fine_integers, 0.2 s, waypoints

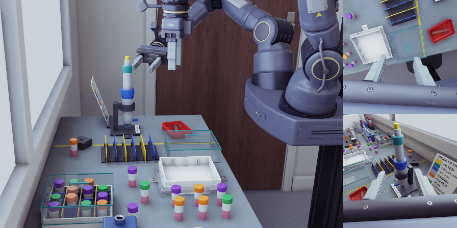R 522 -134 186, 44 86 -26, 89 -45 0, 52. L 458 175 271, -1 0 -100, -34 -94 0, 50. Base. Camera 608 1309 528, -12 -94 -33, -99 12 3
52207,-13369,18592,-17803,-10928,-13672,5214,45757,17531,27120,30922,-5435,-130,5015,0,0,0

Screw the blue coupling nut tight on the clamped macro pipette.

done
